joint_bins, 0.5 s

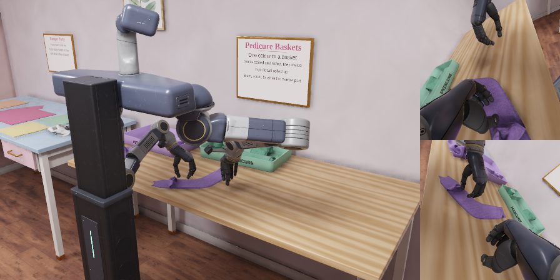R joints 49 82 -116 111 51 -36 34, 422 -83 87, 0 1 -100, 68 73 0, 28, tips 15 25 125, 21 68 125, 4 69 125, -13 69 121, -28 71 109. L joints 3 10 4 102 30 -97 -55, 419 151 49, -6 4 -100, -55 83 7, 27, tips 15 -26 124, 21 -68 125, 4 -68 125, -13 -69 122, -28 -71 109. Torso joints 609. Base. Camera -741 -921 751, 74 59 -32, 61 -79 -2

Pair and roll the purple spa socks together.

128 128 128 128 128 128 128 76 128 128 128 128 128 128 128 128 128 128 128 128 128 128 128 151 114 147 146 154 111 100 73 128 128 128 128 128 128 128 128 128 128 128 128 128 128 128 128 128 128 128
